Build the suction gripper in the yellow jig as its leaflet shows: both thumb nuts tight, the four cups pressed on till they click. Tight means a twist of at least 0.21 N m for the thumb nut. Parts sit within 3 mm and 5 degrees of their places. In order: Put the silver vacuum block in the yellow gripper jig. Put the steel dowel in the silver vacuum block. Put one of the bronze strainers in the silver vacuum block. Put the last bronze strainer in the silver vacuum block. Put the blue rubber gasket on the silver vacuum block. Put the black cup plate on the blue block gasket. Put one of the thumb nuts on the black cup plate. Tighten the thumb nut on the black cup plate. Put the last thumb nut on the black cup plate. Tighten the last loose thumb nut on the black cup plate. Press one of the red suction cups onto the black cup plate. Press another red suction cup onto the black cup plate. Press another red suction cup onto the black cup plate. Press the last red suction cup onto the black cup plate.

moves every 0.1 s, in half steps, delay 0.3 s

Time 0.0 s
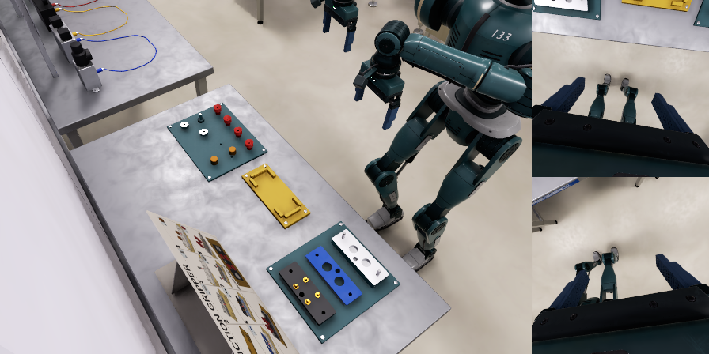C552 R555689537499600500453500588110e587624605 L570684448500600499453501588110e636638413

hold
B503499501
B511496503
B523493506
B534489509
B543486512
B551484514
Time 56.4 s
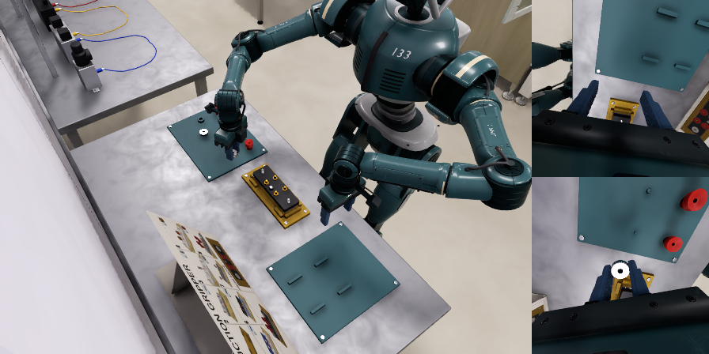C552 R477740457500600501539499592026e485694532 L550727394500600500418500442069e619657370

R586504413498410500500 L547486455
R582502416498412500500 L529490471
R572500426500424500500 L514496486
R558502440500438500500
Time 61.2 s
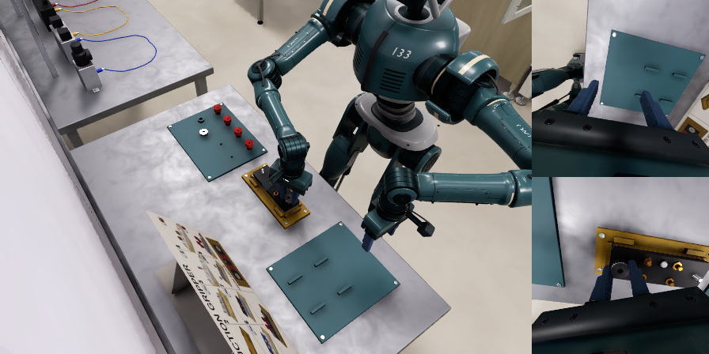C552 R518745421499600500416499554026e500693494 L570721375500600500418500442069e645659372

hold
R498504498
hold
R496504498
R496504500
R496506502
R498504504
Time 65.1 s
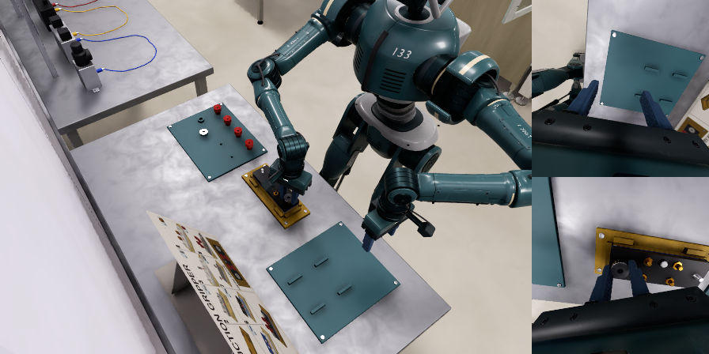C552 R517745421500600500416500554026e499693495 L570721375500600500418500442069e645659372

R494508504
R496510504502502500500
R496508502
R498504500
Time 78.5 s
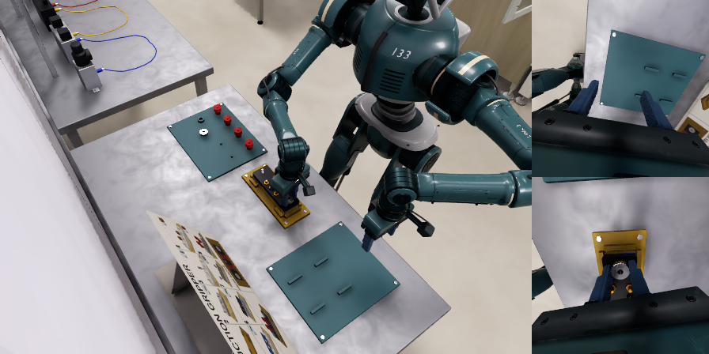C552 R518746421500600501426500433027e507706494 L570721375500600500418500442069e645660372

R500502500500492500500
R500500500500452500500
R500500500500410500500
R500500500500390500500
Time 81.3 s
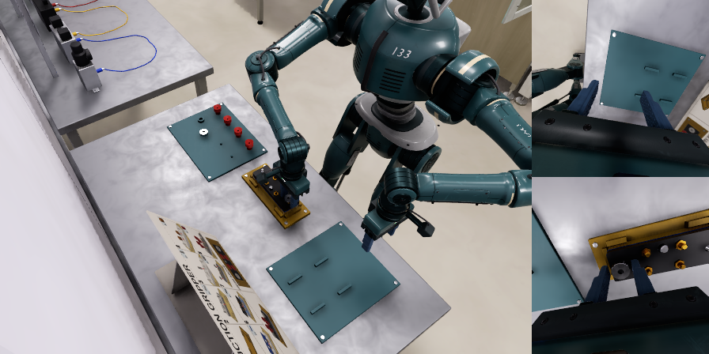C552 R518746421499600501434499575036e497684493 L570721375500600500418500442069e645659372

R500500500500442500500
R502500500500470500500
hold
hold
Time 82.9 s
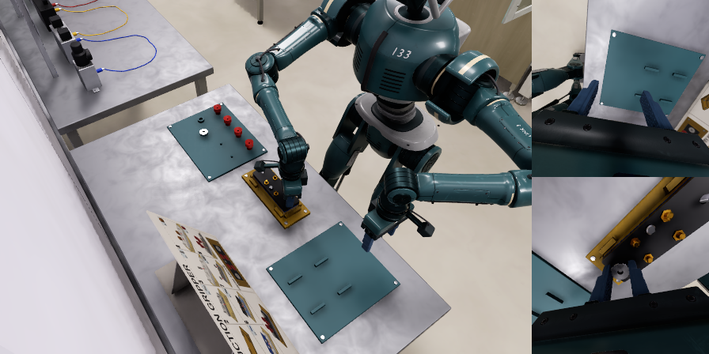C552 R518746421500600500501500600026e498687493 L570721375500600500418500442069e645659372

R502500500500614500500
R500500500500614500500
R500500498500614500500
R502498498500614502500
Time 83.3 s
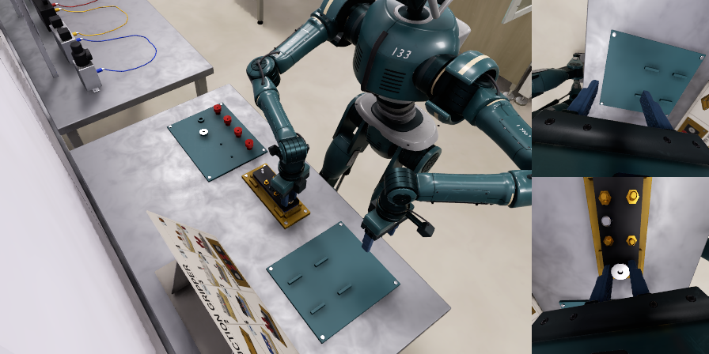C552 R518746421500600501576500565026e499690494 L570721375500600500418500442069e645659372

R502498498500614502500
R502498498500614502500
R502498498500614502500e512522500
R502498498500614502500
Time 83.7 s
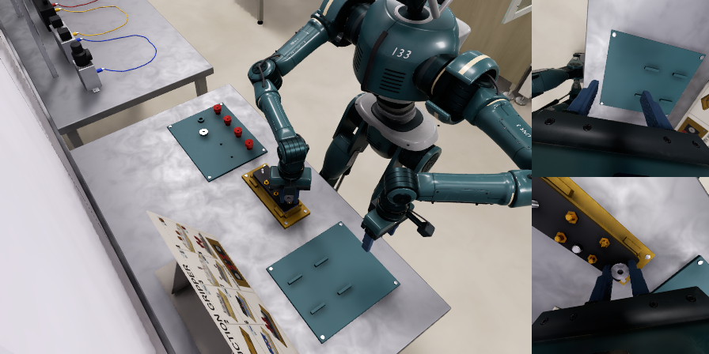C552 R518746421500600501599500485026e500693494 L570721375500600500418500442069e645659372

R502498498500614500500
R502498498500614500500
R502498498500614502500
R502498498500612502500
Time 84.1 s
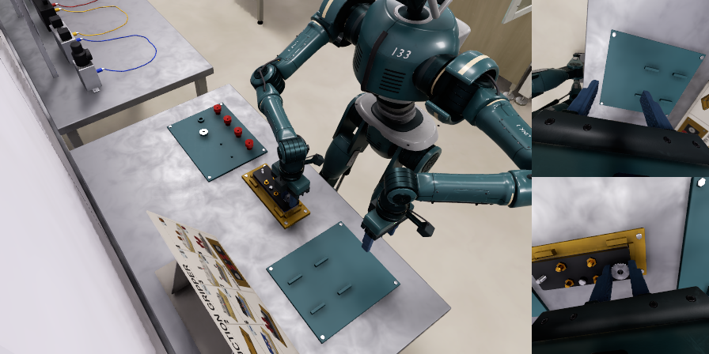C552 R518747421500600501554501416026e502698494 L570721375500600500418500442069e645659372

R502498498500614500500
R502498498500610500500e522526497
R500498498500586500500
R500498498500558500515
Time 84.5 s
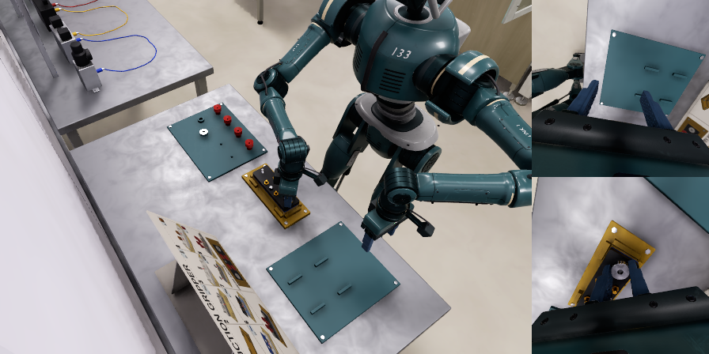C552 R518747421500600501473501404026e505702494 L570721375500600500418500442069e645659372

R500498498500528500510
hold
hold
R502500500500492500500
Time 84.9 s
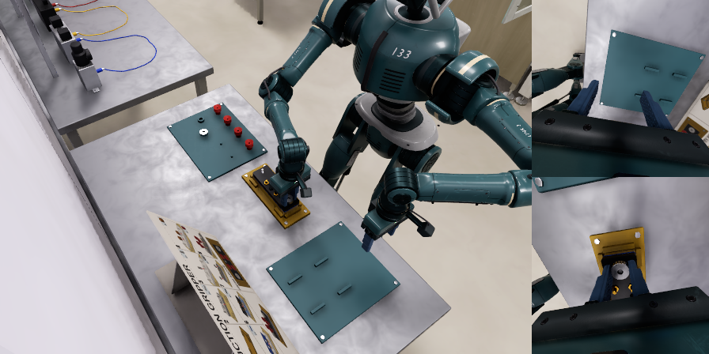C552 R518747421500600501420501440027e508706494 L570721375500600500418500442069e645659372

R502500500500452500500
R500500500500410500500
R498500500500390500500
R498500500500386500500
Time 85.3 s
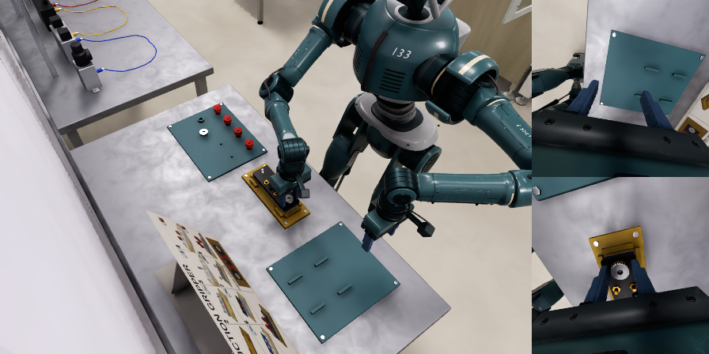C552 R518746421500600501419501441036e508706494 L570721375500600500418500442069e645659372

R500500502500386498500
R500500500500386498500
R500500500500386498500
R500500500500386500500e492486500
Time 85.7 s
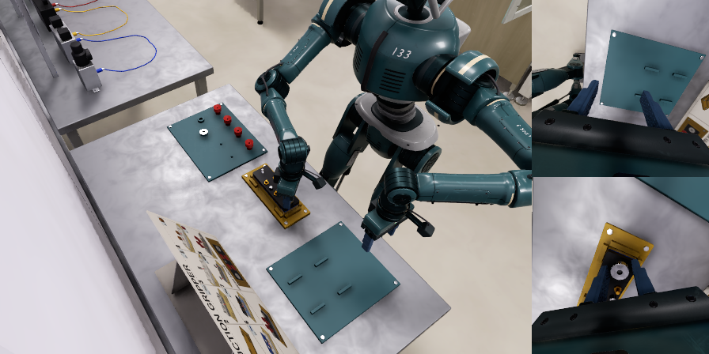C552 R518746421499600501480501402036e505701494 L570721375500600500418500442069e645659372

R500500500500386500500
R500500500500384498500
R498500500500386498500
R500500500500386498500
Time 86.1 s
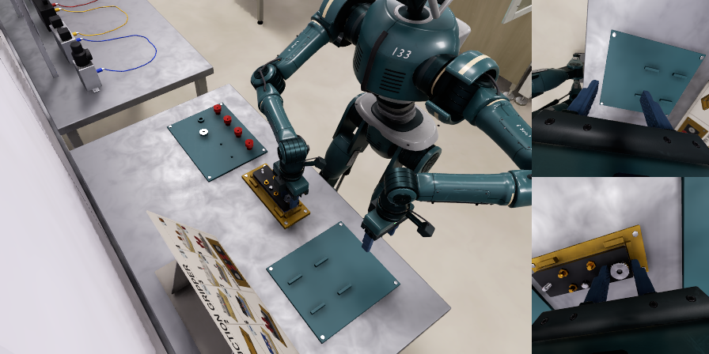C552 R518746421500600501561501421036e502697494 L570721375500600500418500442069e645659372

R500500500500386500500
R500500500500386500500
R500500502500386498500
R500500500500386498500
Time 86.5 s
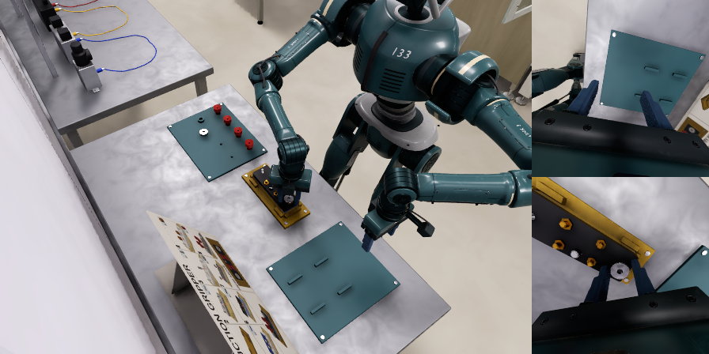C552 R518746421500600501600500494036e500693494 L570721375500600500418500442069e645659372

R500500500500384498500
R502500500500386498500e498494500
R500500500500386498500
R500500500500386500500
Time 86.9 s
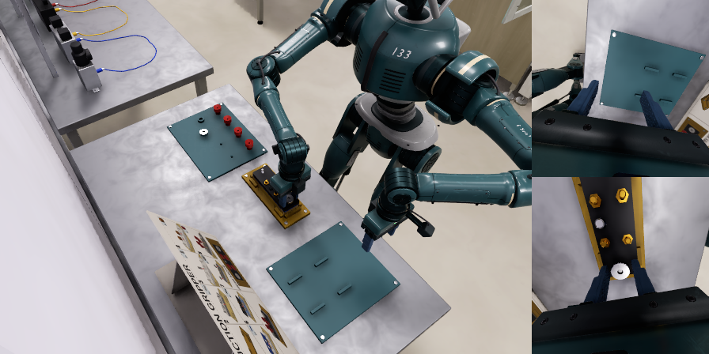C552 R517747421499600501570500571036e499689493 L570721375500600500418500442069e645659372

R498500500500386500500
R500500500500386498500
R500498500500386498500
R500500500500386500500
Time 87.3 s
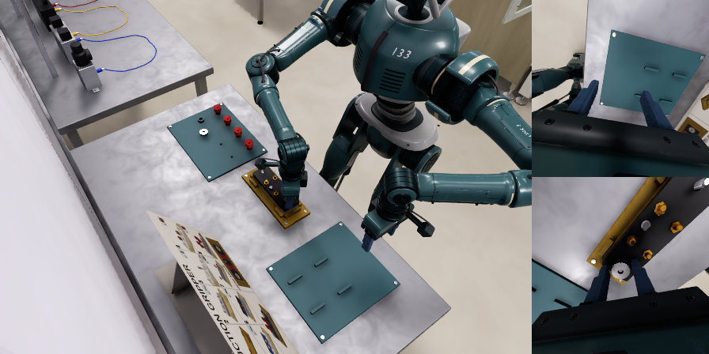C552 R518746421499600501492499600036e498687493 L570721375500600500418500442069e645659372

R500500500500386500500
R500500500500390498479
R500500500500414498500
R500500500500444500500
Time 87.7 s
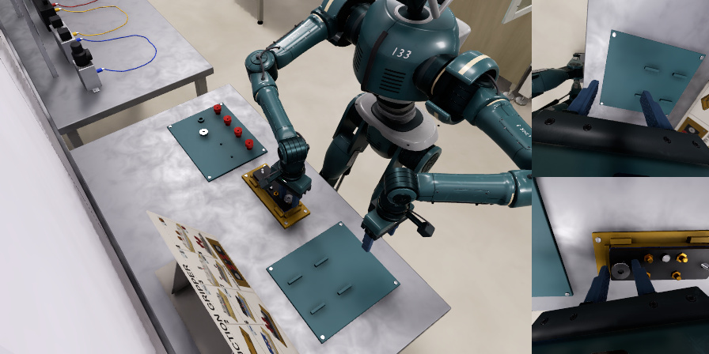C552 R518746421499600501420499560036e497684493 L570721375500600500418500442069e645659372

R502500500500470500500
hold
hold
hold
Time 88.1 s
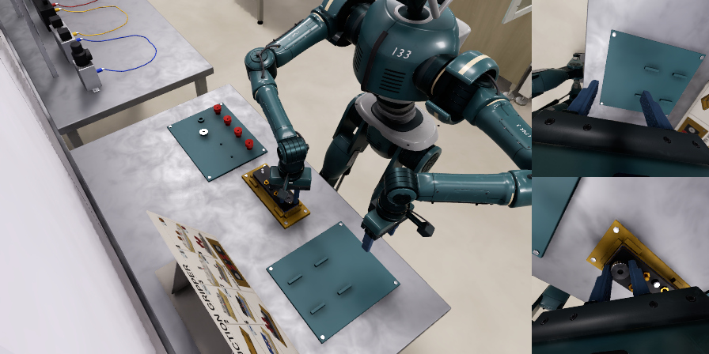C552 R517746421500600501400500500027e497682492 L570721375500600500418500442069e645659372

hold
R502500500500548500500
R502500500500596500500
R502500500500614502500e504516500
R502500500500614502500
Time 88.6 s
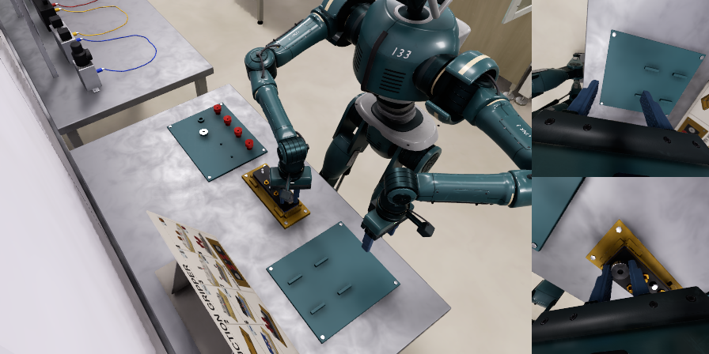C552 R517746421500600501400500495027e497682492 L570721375500600500418500442069e645659372

R502500500500616500500
R502500500500616500500
R502500500500616500500
R502500500500616502500
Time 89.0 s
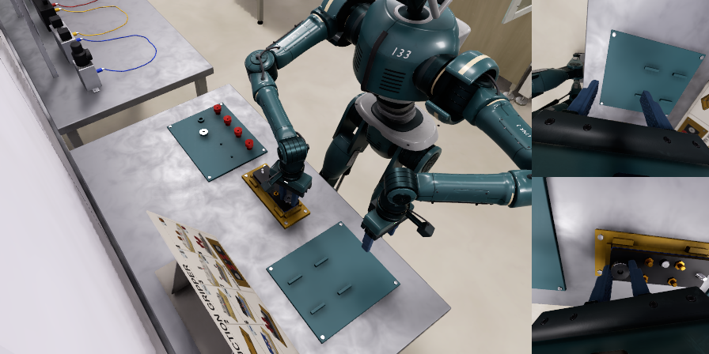C552 R517746421499600500424499566027e497684493 L570721375500600500418500442069e645659372

R502500500502616502500
R502500500500614500500
R502500500500614500500
R502500500500616500500e506522502
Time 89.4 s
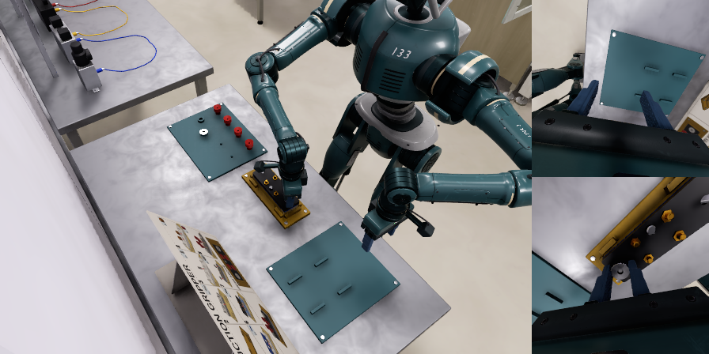C552 R517747421499600500500500600027e498686493 L570721375500600500418500442069e645659372

R502500498500614500500
R502500498500616500500
R502500498500616500500
R502500498500616502500
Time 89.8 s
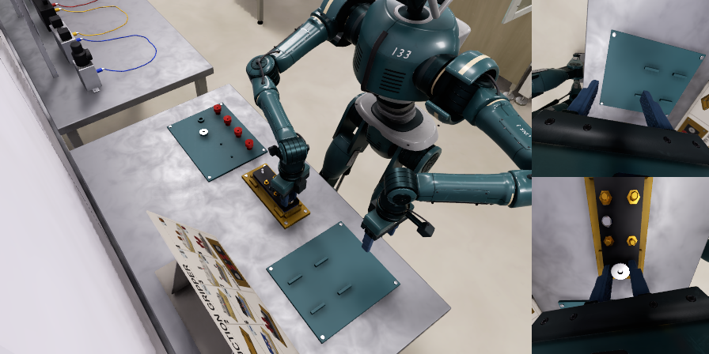C552 R518747421499600501575500566027e499690494 L570721375500600500418500442069e645659372

R502500498500614502500
R502500498500614502500
R500500498500614502500e512524502
R500500498500614502500
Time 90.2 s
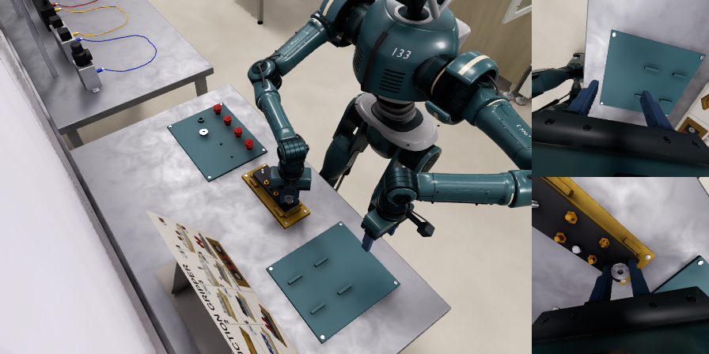C552 R518747421500600501599500485027e500693494 L570721375500600500418500442069e645659372

R502500498500614502500
R502500498500614502500
R502500498500616502500
R500500498500614500500
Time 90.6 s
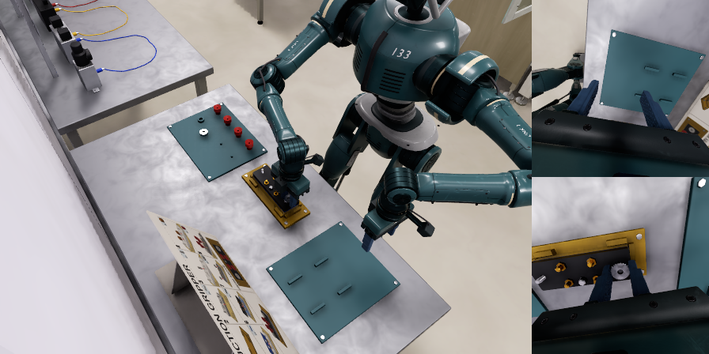C552 R518747421500600501554501416027e502698494 L570721375500600500418500442069e645659372

R500500498500614500500
R500498498500610500500
R500498498500586500500e518522497
R500498498500558500515
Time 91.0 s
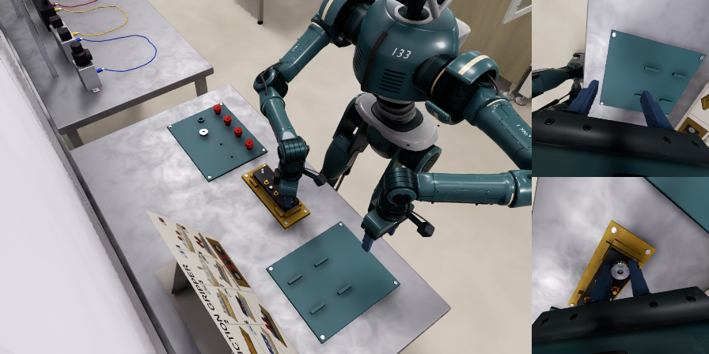C552 R518747421500600501472501404027e504702494 L570721375500600500418500442069e645659372

R500498498500530500509
hold
hold
R500500500500492500500
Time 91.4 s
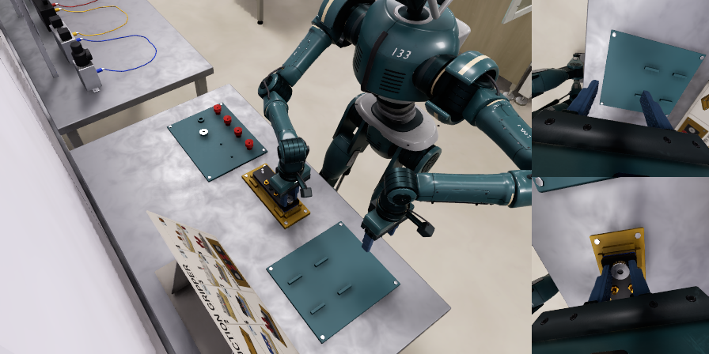C552 R518747421500600501421501439032e508706494 L570721375500600500418500442069e645660372

R502500500500452500500
R500500500500410500500
R500502500500390500500
R498500500500386500500
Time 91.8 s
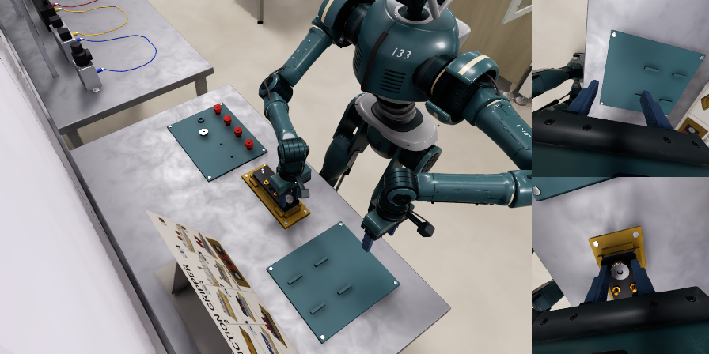C552 R518747421500600501419501441036e508706494 L570721375500600500418500442069e645659372

R500500502500386498500
R500500500500386498500
R500500500500386500500
R500500500500386500500
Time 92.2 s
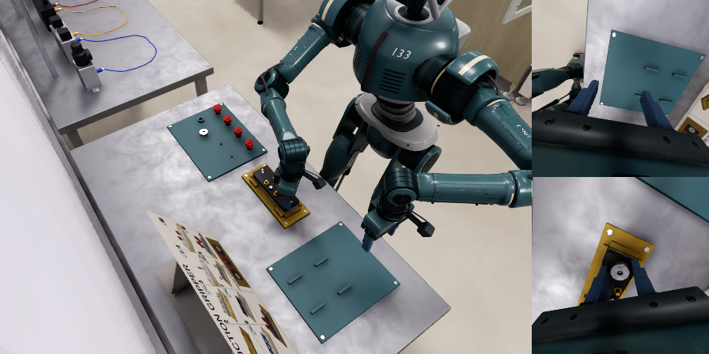C552 R518747421499600501481501402036e504701494 L570721375500600500418500442069e645660372

R500500500500386498500
R498500502500386498500e494488500
R500500500500386500500
R502500500500386500500
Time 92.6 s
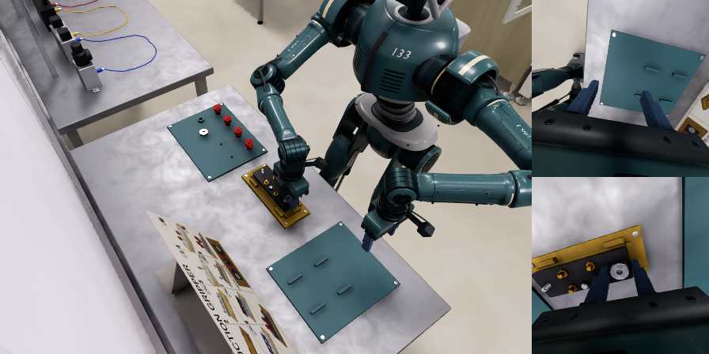C552 R518747421500600501561501421036e502696494 L570721375500600500418500442069e645659372

R500500500500386498500
R500500500500386498500
R500500500500386498500
R500500500500386498500
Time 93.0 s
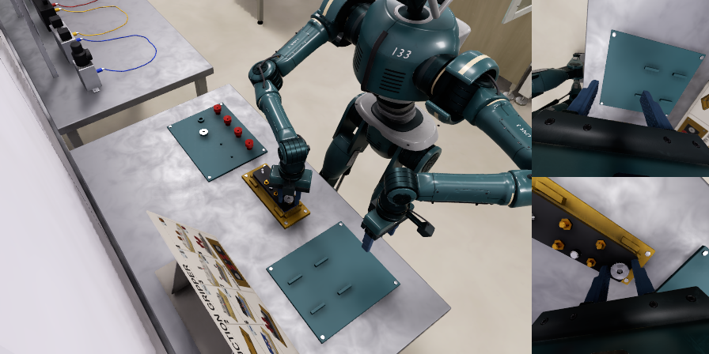C552 R518747421499600501600501494036e500693494 L570721375500600500418500442069e645659372

R498500500500386500500
R500500500500386500500
R500500500500386498500
R500500500500386498500
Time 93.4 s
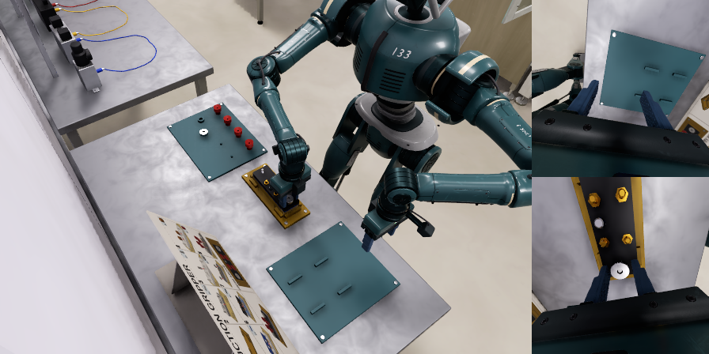C552 R518747421500600501570499571036e499689493 L570721375500600500418500442069e645659372

R500500500500386498500e498494500
R500500500500386500500
R500500500500386500500
R500498500500386498500
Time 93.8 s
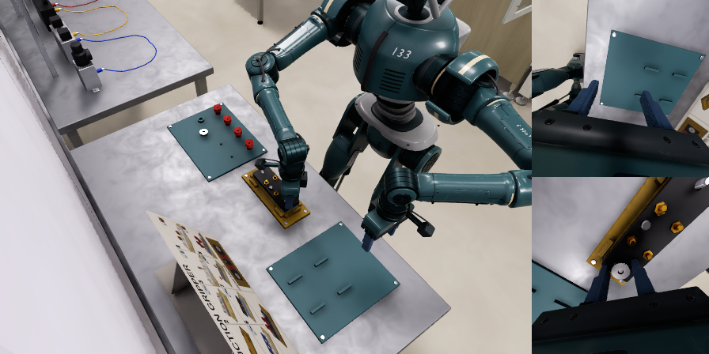C552 R518747421499600501492499600036e498686493 L570721375500600500418500442069e645659372

R500500500500386498500
R498500500500390500479
R500500500500414500500
R502500500500444500500
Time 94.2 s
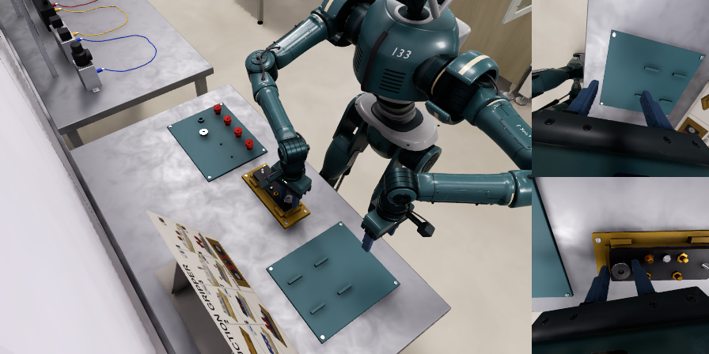C552 R518747421500600501420499560036e497684493 L570721375500600500418500442069e645659372

R502500500500470500500
hold
hold
hold
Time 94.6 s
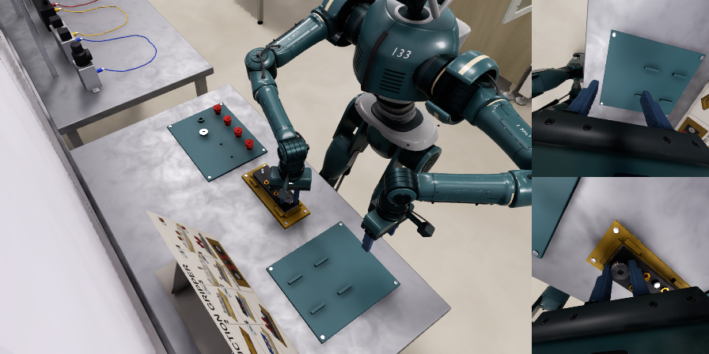C552 R517747421499600500400499500026e497682492 L570721375500600500418500442069e645659372

hold
R502500500500548500500
R502500500500594500500
R502500500500612500500
R502500500500614500500e502516504
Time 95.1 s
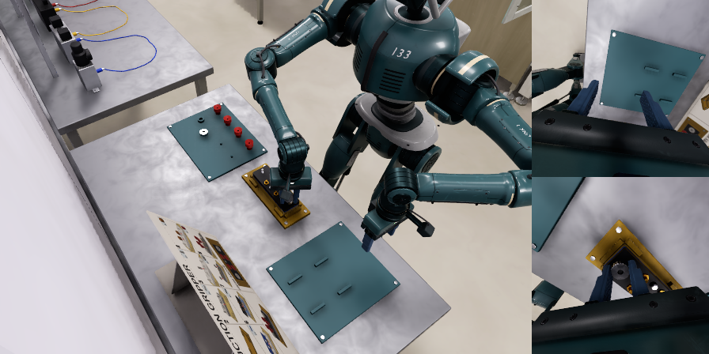C552 R517747421499600500400499495026e497682492 L570721375500600500418500442069e645659372

R502500500500616500500
R502500500500614502500
R502500500500614502500
R502500500500614500500
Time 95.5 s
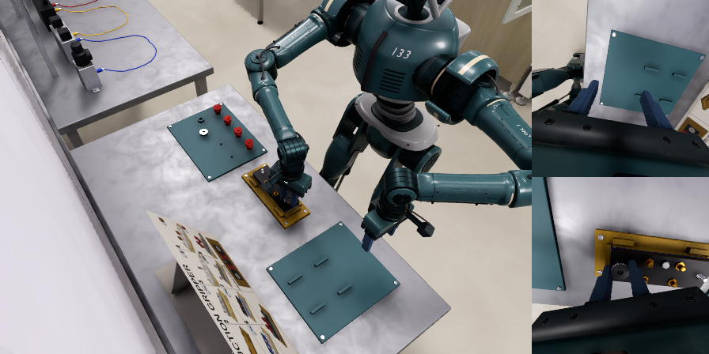C552 R517747421500600501424499565026e497684493 L570721375500600500418500442069e645659372

R502500500500614500500
R502500500500614500500
R502500500500614500500
R502500498500616500500e508520500
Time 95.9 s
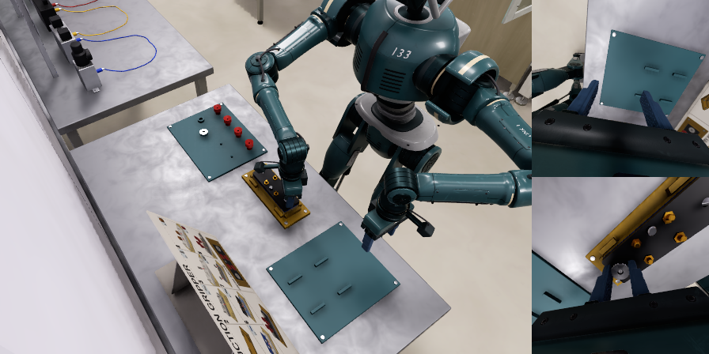C552 R517747421499600501498499600026e498686493 L570721375500600500418500442069e645659372

R502500498500616500500
R502500498500610500500
R502500498500588500500
R502500498500564500500
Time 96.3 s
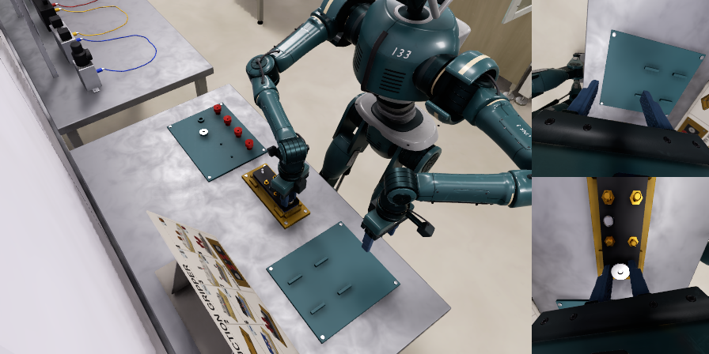C552 R517747421500600501574500568026e499689494 L570721375500600500418500442069e645659372

R502500498500554500500
R502500498500552502500
R502500498500552502500
R502500498500552500500
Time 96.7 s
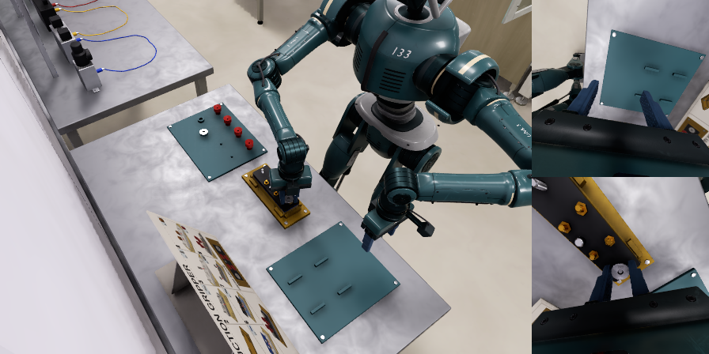C552 R517747421500600501600500509026e500692494 L570721375500600500418500442069e645659372

R500500498500552500500
R500500498500550500500
R500500498500550500500
R500500498500552502500
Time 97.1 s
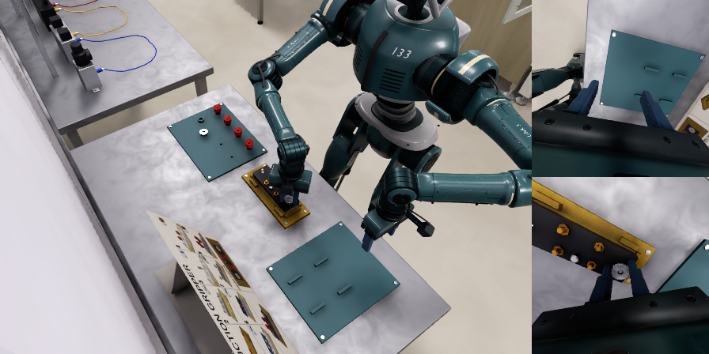C552 R518747421500600501596500471026e500693494 L570721375500600500418500442069e645659372

R500500498500552502500
R500500498500552500500e508516500
R500500498500552500500
R500498498500550500500
